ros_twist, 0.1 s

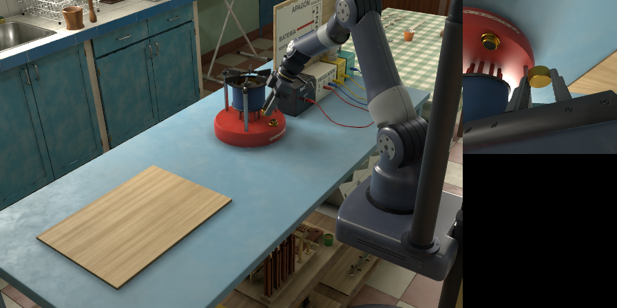R 581 -156 159, 35 32 -88, -67 74 1, 35. Base. Camera -326 1210 970, 53 -68 -51, -80 -60 -4

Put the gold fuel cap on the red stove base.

twist: {linear: {x: 0.013, y: -0.182, z: -0.096}, angular: {x: -0.02, y: -0.02, z: 0.56}}
gripper: {position: 0.001}
cmd_vel: {linear: {x: 0.000, y: 0.000}, angular: {z: 0.00}}
